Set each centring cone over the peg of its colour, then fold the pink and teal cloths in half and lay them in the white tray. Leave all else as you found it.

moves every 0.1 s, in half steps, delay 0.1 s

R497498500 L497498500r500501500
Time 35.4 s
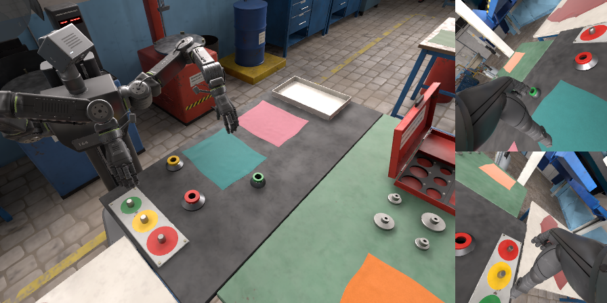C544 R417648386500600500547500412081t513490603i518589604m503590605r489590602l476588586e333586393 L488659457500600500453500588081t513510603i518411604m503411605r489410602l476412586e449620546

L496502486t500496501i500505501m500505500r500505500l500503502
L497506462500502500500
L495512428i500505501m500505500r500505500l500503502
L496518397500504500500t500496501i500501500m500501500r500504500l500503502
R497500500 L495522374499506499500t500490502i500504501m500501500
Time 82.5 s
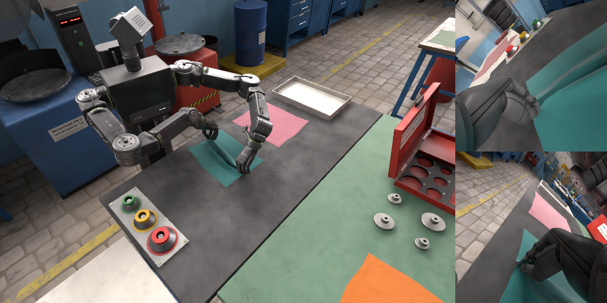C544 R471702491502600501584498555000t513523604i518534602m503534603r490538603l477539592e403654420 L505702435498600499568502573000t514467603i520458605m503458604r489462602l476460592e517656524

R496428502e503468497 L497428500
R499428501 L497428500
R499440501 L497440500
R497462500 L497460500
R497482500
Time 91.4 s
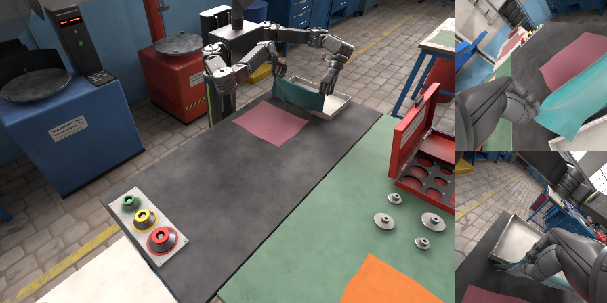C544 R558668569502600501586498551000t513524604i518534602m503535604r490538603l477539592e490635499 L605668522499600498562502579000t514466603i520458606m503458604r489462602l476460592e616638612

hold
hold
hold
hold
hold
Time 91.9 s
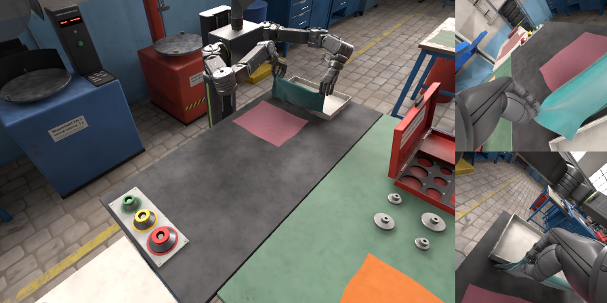C544 R558668569502600501586498551000t513524604i518534602m503535604r490538603l477539592e490635499 L605668522499600498562502579000t514466603i520458606m503458604r489462602l476460592e616638612

hold
hold
hold
hold
hold
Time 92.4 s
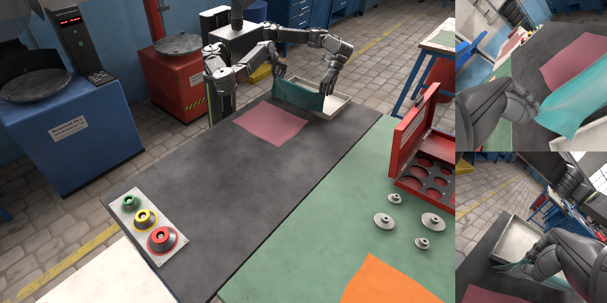C544 R558668569502600501586498551000t513524604i518534602m503535604r490538603l477539592e490635499 L605668522499600498562502579000t514466603i520458606m503458604r489462602l476460592e615638612

hold
hold
hold
hold
hold
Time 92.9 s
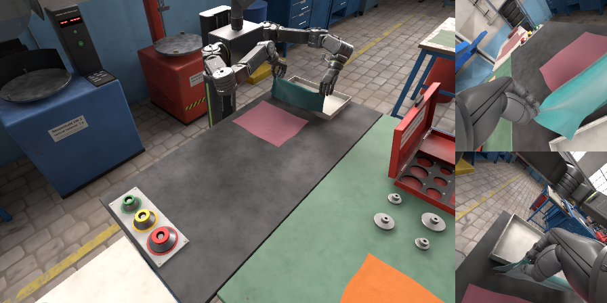C544 R558668569502600501586498551000t513524604i518534602m503535604r490538603l477539592e490635499 L605668522499600498562502579000t514466603i520458606m503458604r489462602l476460592e615638612

hold
hold
hold
hold
hold
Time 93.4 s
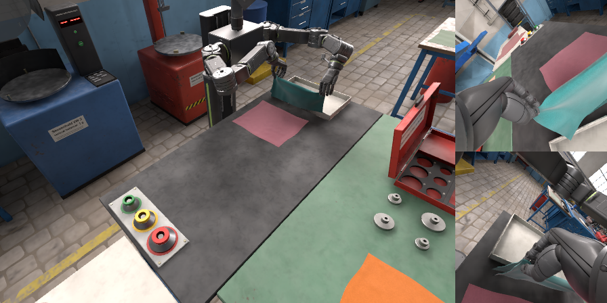C544 R558668569502600501586498551000t513524604i518534602m503535604r490538603l477539592e490635499 L605668522499600498562502579000t514466603i520458606m503458604r489462602l476460592e615638612

hold
hold
hold
hold
hold
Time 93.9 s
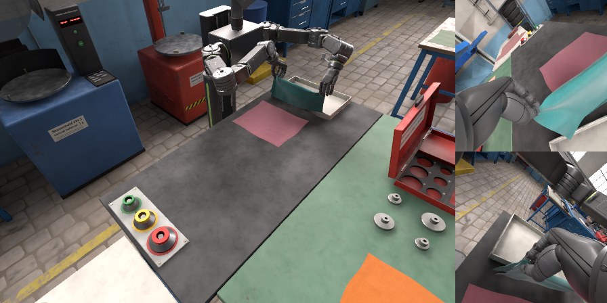C544 R558668569502600501586498551000t513524604i518534602m503535604r490538603l477539592e490635499 L605668522499600498562502579000t514466603i520458606m503458604r489462602l476460592e615638612

hold
hold
hold
hold
hold
hold
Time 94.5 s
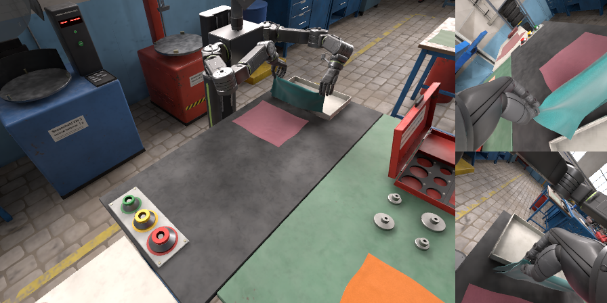C544 R558668569502600501586498551000t513524604i518534602m503535604r490538603l477539592e490635499 L605668522499600498562502579000t514466603i520458606m503458604r489462602l476460592e615638612

hold
R506516511 L506516511
R517534520 L517534520
R530558532 L530558532
R539570540 L539570540
R543574547 L545572549
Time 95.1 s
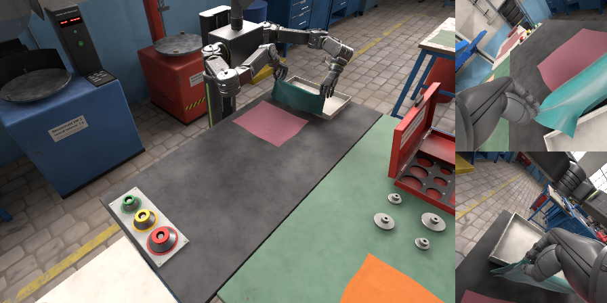C544 R562674572502600501586498551000t513524604i518534603m503535604r490538603l477539592e494637500 L608674525499600498562502579000t514466603i520458606m503458604r489462602l476460592e617641615

R545570552 L547568553
R548560557 L550558556
R553550558 L553552558e514522545
R556544561 L557544559
R557540562 L558538561
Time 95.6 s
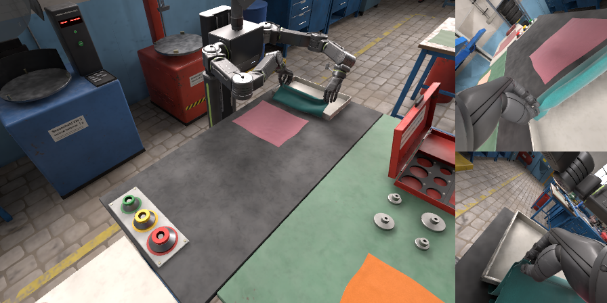C544 R572687582501600501586498551000t513524604i518534603m503535604r490538603l477539592e509645506 L619687535498600498562503579000t514466603i520458606m503458604r489462602l476460592e620649625

R557538562 L558536561
R557536562 L556536561
R551536557 L550536556
R546534550 L546534550
R541532545 L539530543
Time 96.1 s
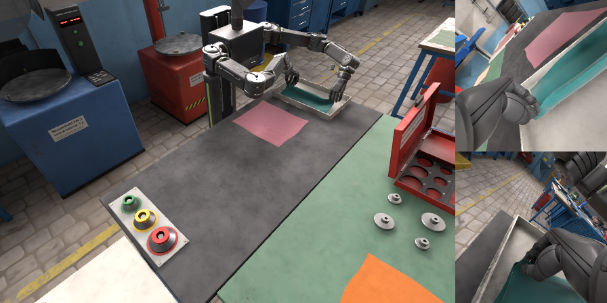C544 R584695594501600501586499551000t513524604i518534603m503535604r490538603l477539592e523651516 L630695547498600498562503579000t514466603i520458606m503458604r489462602l476460592e622653634

R537530539 L536528538
R532528537 L531528534
R527524533l500501500 L528526531
R518516522t501510497i500501500m500503500r499505500l499505501 L518516522t500491497i498506498m500499500r500495501l499496501
Rt501503500i501513503m500514502r499513500l499512501 Lt499503500i498495500m500491501r499489501l499490501
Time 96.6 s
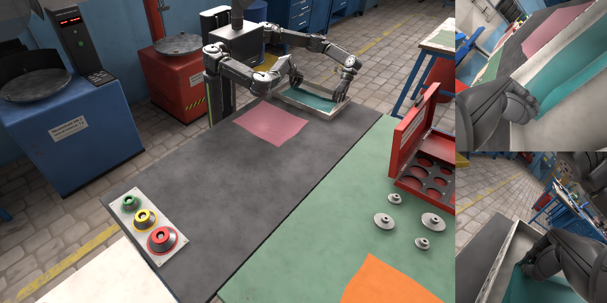C544 R591702602501600501586498551000t513524604i518534603m503535604r490538603l477540592e531655525 L638702555498600498562503579000t514466603i520457606m503458604r489462602l476460592e622655638

Rt500498501i500520503m499521503r499515500l500517500 Lt499512501i499488500m500490500r500483500l499480501
Rt500495502i500520502m500516501r500514500l500514500 Lt499513502i499485500m500486501r500488500l500486500
Rt500495501i499514500m501511499r501509500l501507499 Lt500511501i499487499r501494499l502491499
Rm501505499l501505499 Lt500505501i499493499r500495500l501496499
Ri500502500r500503500 Lt500501500l501498499
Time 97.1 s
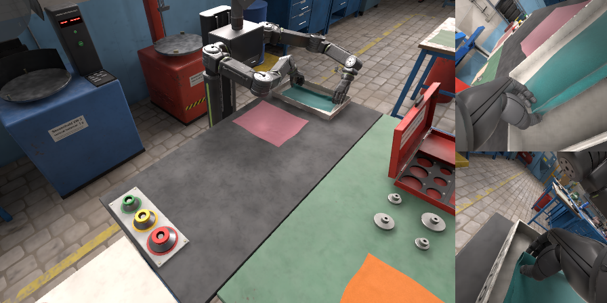C544 R592702602502600501586498551023t513521605i518557605m503556605r489556602l476557592e532655526 L639702556498600498562503579023t513479605i518443606m503443605r489446602l476442592e622656639

hold
Rl500501500
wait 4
R499500501 L499498501
R509500511 L509500511
R518502522 L518500522e502494507
R527502530 L527502530
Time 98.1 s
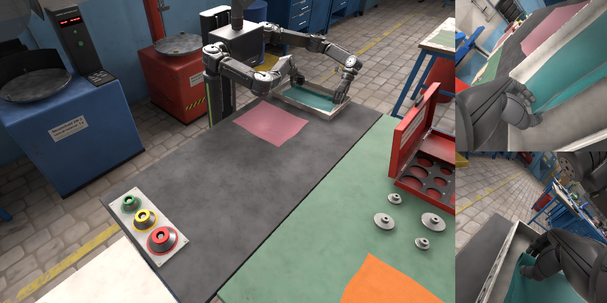C544 R593702603502600501586498551025t513521605i518558605m503558605r489558602l477560592e532655526 L640702556499600498562503579024t513479605i517442605m503442606r489442602l477441592e623656639

R527502530 L527500530
R518500522 L518500522
hold
hold
hold
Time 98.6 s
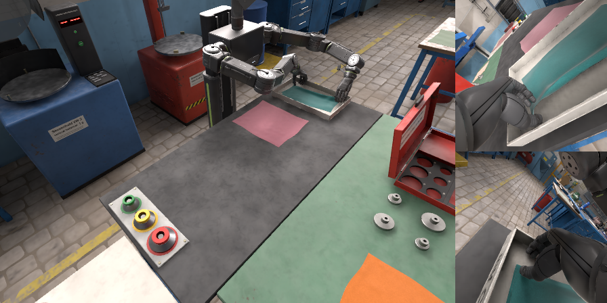C544 R597703608502600501586498551024t513521605i518558605m503557605r489558602l477560592e536656532 L644703561498600498562503579024t513479605i517442605m503442606r489442602l477441592e623655641

R499498501500498500500
hold
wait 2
Rm500502501 L494498500
hold
hold
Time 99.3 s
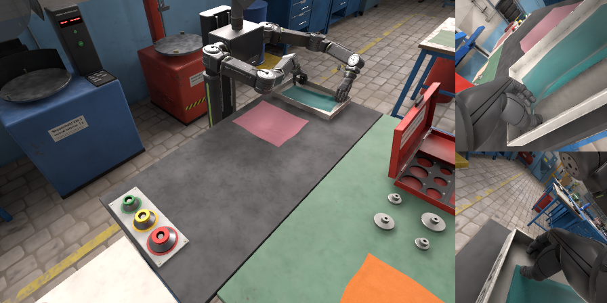C544 R598703608502600501586498552024t513521605i518558605m503556605r489558602l477560592e536656532 L644703561499600498562503579024t513479605i517442605m503442606r489442602l477441592e623655642

Rm500502500 L497498500
Rm500503500
R497496500 L497494500
R497478500 L497476500
R497454500 L497452500
R496422499m500501500 L496420499e508452497
R487402494t500497500i500503500m500502500r500503500l500503500 L487400494t500502500i500498500m500498500r500497500l500497500e510434495
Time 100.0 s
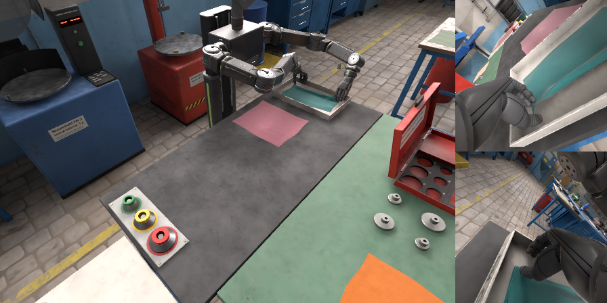C544 R598700608502600501586498552026t513521605i518558605m503559605r489558602l477560592e536654532 L644700561498600498561503579024t513479605i517442605m503442606r489442602l477441592e623654642

R463408475500496500500t500492500i500509500m500507500r500508500l500509500 L463406475500502500500t500508500i500492500m500492500r500492500l500492500e505434491
R434428454500494500500t500486500i500514500m500512500r500511500l500514500 L434428454500504500500t500513500i500487500m500487500r501490500l500487500e502454477
R410456435500490500500t500483500i500516500m500515500r501512500l501513499 L410456435500506500500t500517500i500484500m500485500r500484500l500487500
R398474424500488500500r500512500l501508499 L398474424500508500500t500513500i500488500m500488500l500490499
R394486423499488501500 L393484422500508500500r500491499
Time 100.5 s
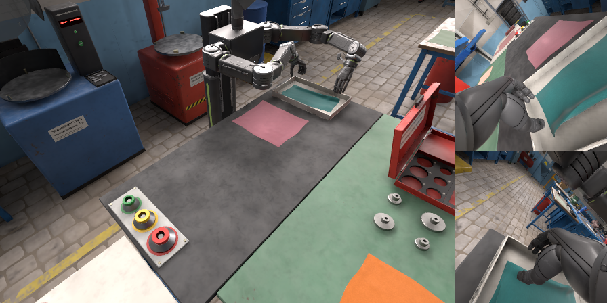C544 R590684602502600501584498554050t513509605i518571606m503571606r489569603l477573592e531645524 L636684555499600498563502578047t513490605i517430605m503430606r490432603l477428592e624643640

R393490422500488503500 L393488422500508500500i500497500l500497499e490494440
R396492425500488503500 L396490425500508500500e487490437
R400492429500488503500m500501500 L400490429r500499500
R415494442499490501500 L416492441499506501500
R434496454499492501500 L435494455
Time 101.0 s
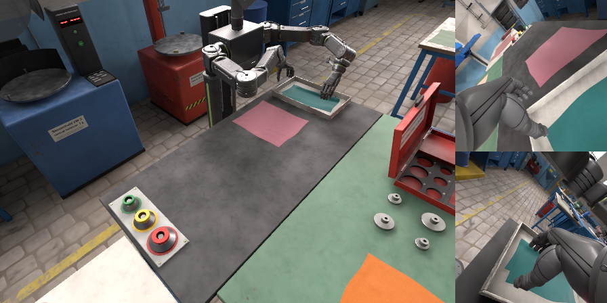C544 R569681587502600502579497561063t513501605i518577605m503577606r489577603l478576591e511644507 L615682539499600499567502574062t512498605i517423606m503424606r490423602l477422591e622641628

R459498474 L462496474
L481498488
hold
hold
hold
